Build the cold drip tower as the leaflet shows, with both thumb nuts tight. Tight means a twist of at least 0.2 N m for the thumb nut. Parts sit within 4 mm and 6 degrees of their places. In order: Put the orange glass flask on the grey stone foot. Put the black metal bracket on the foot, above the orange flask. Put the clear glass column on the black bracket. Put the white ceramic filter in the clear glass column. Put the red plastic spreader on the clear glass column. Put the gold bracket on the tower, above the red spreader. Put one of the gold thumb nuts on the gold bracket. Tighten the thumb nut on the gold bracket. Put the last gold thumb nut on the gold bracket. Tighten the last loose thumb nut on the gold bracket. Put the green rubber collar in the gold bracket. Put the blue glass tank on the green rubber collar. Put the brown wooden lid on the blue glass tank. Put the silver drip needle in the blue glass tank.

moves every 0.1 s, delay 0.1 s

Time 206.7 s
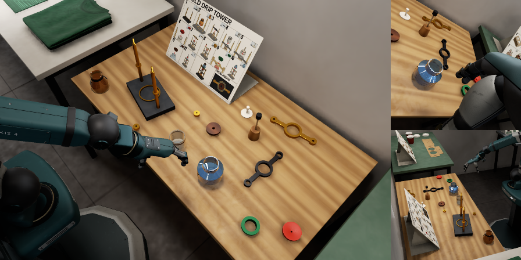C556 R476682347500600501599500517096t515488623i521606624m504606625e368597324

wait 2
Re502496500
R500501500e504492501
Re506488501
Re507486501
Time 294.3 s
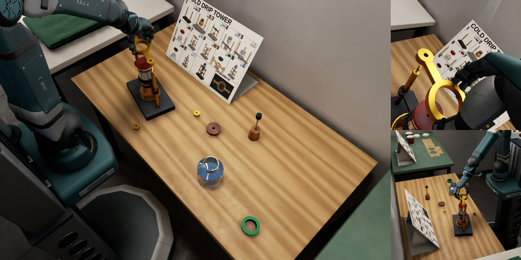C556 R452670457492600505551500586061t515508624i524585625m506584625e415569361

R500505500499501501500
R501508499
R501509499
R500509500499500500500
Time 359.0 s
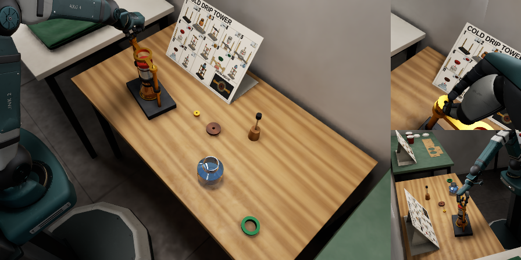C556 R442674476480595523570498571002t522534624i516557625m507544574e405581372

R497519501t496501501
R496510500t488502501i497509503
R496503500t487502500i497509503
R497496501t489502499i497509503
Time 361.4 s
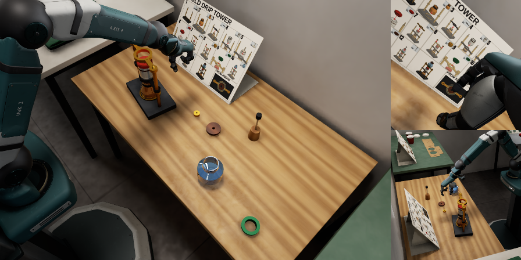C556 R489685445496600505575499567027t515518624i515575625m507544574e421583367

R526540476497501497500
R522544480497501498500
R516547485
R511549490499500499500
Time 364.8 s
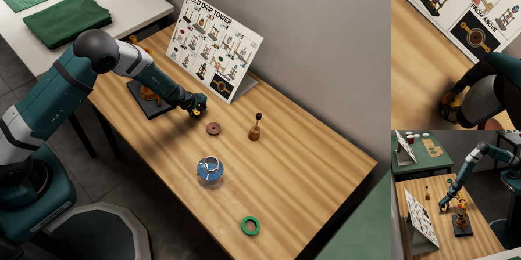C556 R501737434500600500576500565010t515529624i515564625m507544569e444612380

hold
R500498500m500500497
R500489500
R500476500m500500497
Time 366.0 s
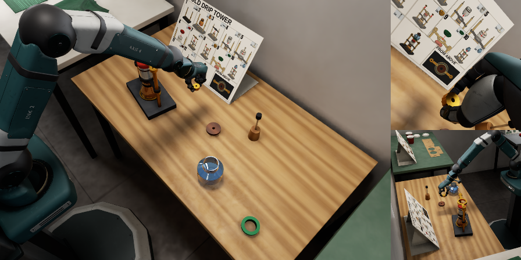C556 R500695434500600500575500566010t515530624i515564625m507544563e430589368

R474453503500496500500
R467458504500495501500
R461463506499494501500
R456470508499492501500
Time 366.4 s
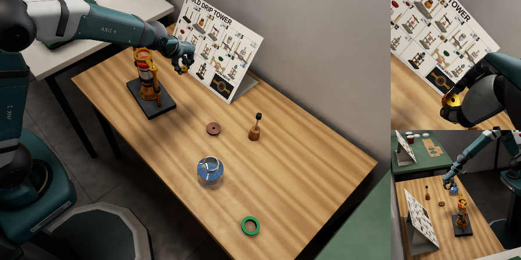C556 R488675435500600500571499570010t515530624i515564625m507544563e417579360

R452483510500491500500
R452494511500491500500
R461502510500493501500
R473506508500495501500
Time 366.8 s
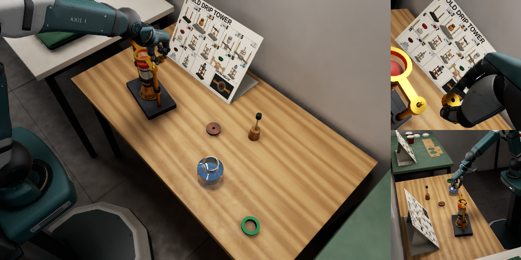C556 R468668439501600500562499579010t515530624i515564625m507544563e406573354

R486505505
R494502503
hold
hold
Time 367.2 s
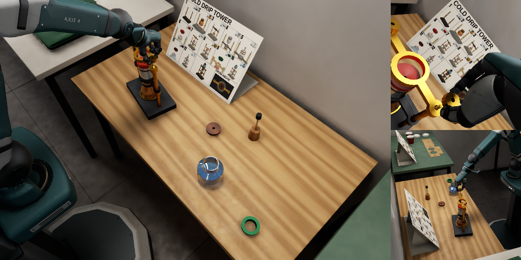C556 R463670441500600500559500581010t515530624i515564625m507544563e404573354

R499505500
R499509499
R499510499
R500509500
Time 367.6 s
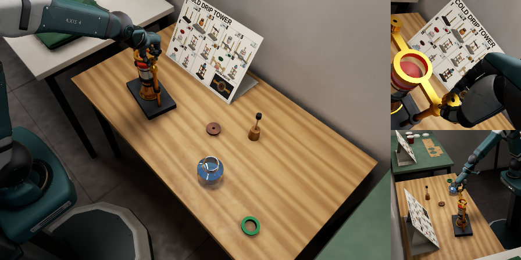C556 R463673440500600500559500581010t515530624i515564625m507544563e405573354

R500509500
R500508500
R500505500
Rt503513496i502488497m500501499
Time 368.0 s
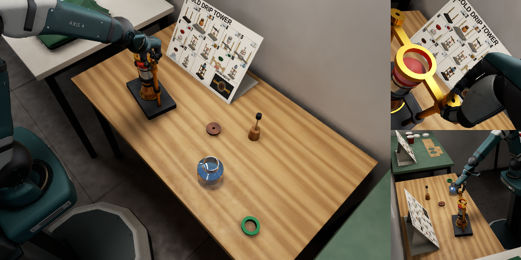C556 R463676440500600500559500581010t514529624i515564625m507544563e406574356

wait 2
Rt501507498i500494498
Rt499500500i499500500m500499501
Rt500498500i500502500
R500501500t500496500i500504500
Rt501490500i501509500m500500502
Ri500509500m500500506
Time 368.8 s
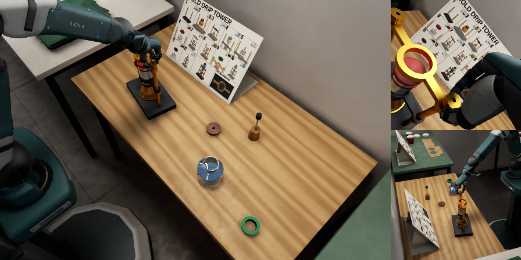C556 R463677440500600500559500581015t514526624i515567625m507544563e406574356

Rt501494500i500505500
Rm499500506
Rm499500505
Rm499500505
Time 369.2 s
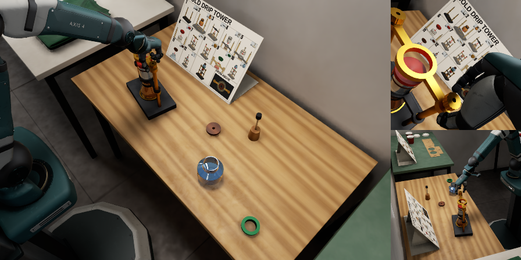C556 R463677440500600500559500581025t515519624i515574625m506544570e406574356

hold
hold
R500491500m500500501
R500484500498498499500
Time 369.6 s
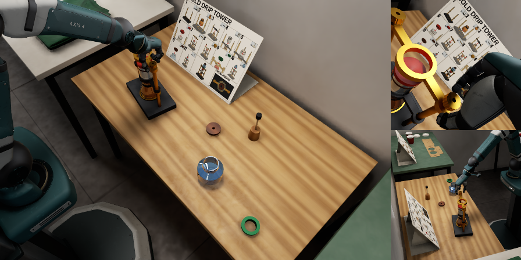C556 R463676440500600500559500581026t515519624i515574625m506544574e406574356

R500486502493488495500
R501492505486477491500
R501495506481468488500
R501494506480462487500
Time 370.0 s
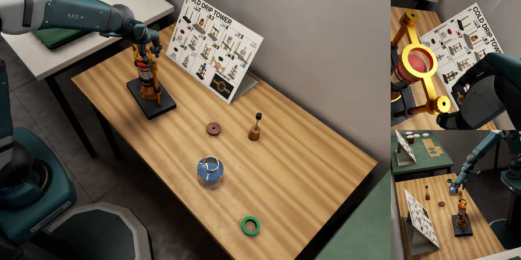C556 R464671441511599487538508592026t515519624i515574625m506544574e405574356

R501494506479459487500
R501495505480458488500
R501495504481457489500
R501494503482456490500
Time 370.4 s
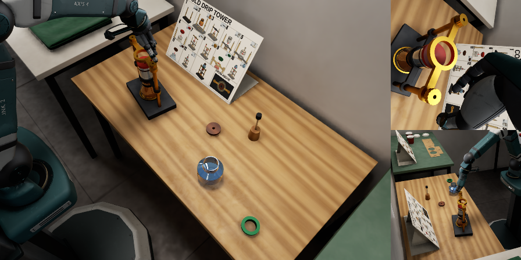C556 R465668443542587475482535592026t515519624i515574625m506544574e407576361

R502494503483456492500
R503495502483456493500
R504495501484456494500
R504494501486456496500
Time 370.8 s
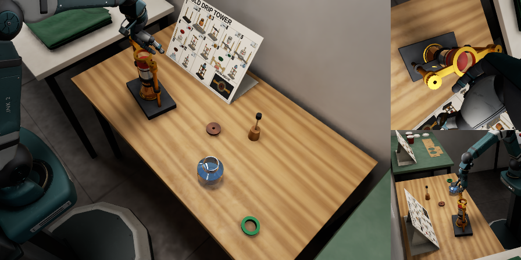C556 R467665445565576491438559551026t515519624i515574625m506544574e409579366

R505493501487456497500
R506493501487457498500
R507493500488457500500
R507493500489458502500
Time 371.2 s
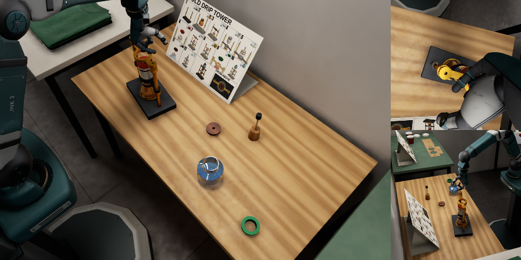C556 R469662446564574520426566491026t515519624i515574625m506544574e411580369

R507493501491463502500
R506495501494470503500
R503497501497483502500
R501499501499494501500
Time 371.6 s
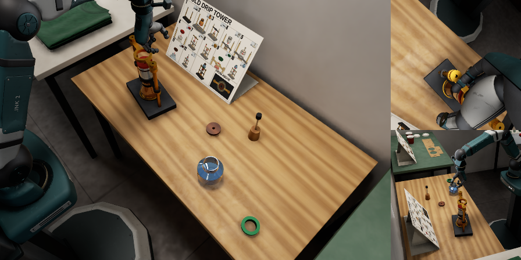C556 R471660447546580539439560448026t515519624i515574625m506544574e414583371

R500500500
hold
hold
Rt500497501i500505501m500500504
Rt500488502i501515502m499504522
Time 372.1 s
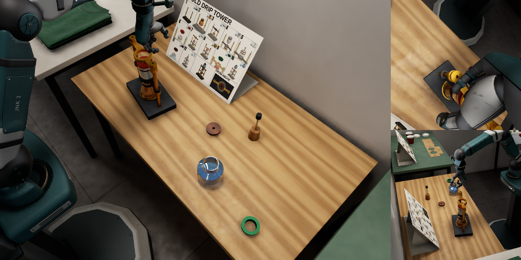C556 R471660447545580540440560447026t515519624i515574625m506544574e414583372

Rt500477501i504524501m499526543
Rt500474498i505522499m499552545
Rt500480497i506516497m501553529
Ri505508498m501539509
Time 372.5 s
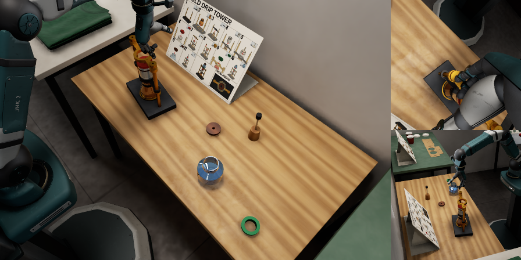C556 R471660447545580540440560447079t515495625i519599626m505577623e414583372

Rm501519500
Ri502502499m501509499
R500501500
R500506500
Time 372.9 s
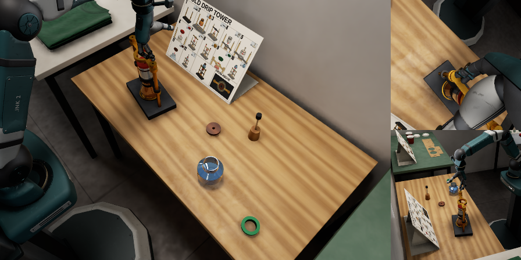C556 R471660447545580540440560447096t515488623i524604625m506606625e414583372

R500512500
R500512500
R501509499500504500500
R504505494500525500500
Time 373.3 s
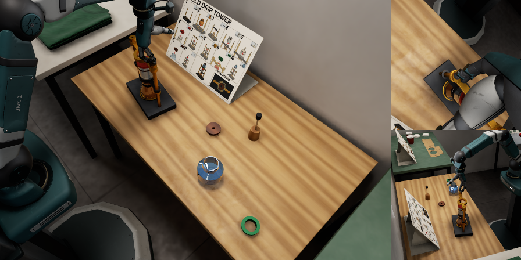C556 R471664447545580540440560447096t515487623i524602626m506606625e415584372

R507504489500547500500
R506504486500557500500
R503503484500559500500m500503500
R500503484500559499500m500504500
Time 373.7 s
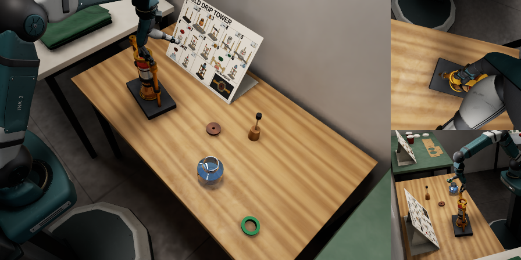C556 R473664441560580502420560496096t515487623i524602626m506603625e416585373

R497503484500559499500m501505500
R493503485500559500500
R490503487500559500500m501506500
R487503490500559500500
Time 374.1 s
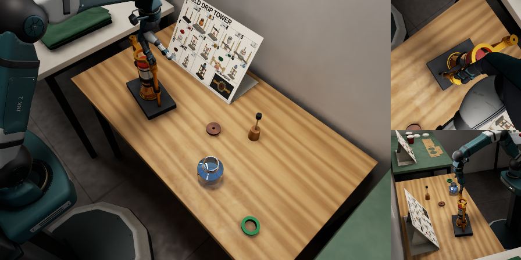C556 R470664433540580455447560560096t515488623i524602626m506604625e417584372

R485504493500560500500
R484504497499560501500m501506500
R484504500499559501500m501507500
R484504503499559501500m502507500
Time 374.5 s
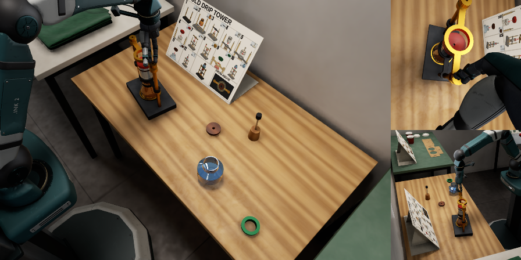C556 R461664431491581442513559579096t515488623i524602626m506604625e415582369

R485504506499559501500
R487504510499559502500
R489504513498559502500m503507499
R492504515498559502500m503507499
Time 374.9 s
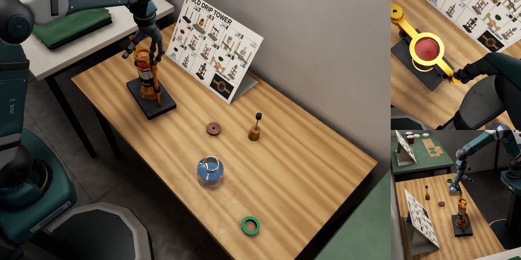C556 R454664436449581471570559541096t515488623i524602626m505606626e413580367

R495505516499558501500
R499505517499559501500
R503505517499559501500
R506506516499558501500m503506500
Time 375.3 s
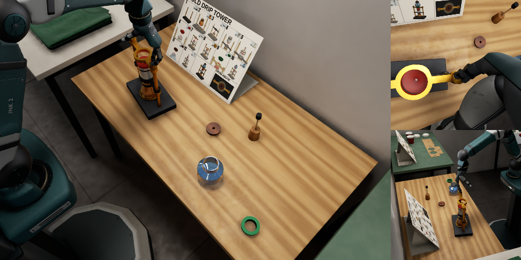C556 R454664444444580522575560472096t515488623i524602626m506607625e412580367

R510506514499559501500m503505500
R512506511500559500500m503505500
R514506509500559500500
R516506505500559500500
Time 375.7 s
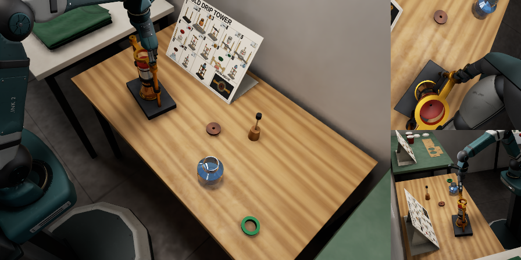C556 R460664450481580557525560424096t515488623i524602626m507607625e412581369

R516505502501555499500m501505500
R511505501501535499500
hold
Rm500505499
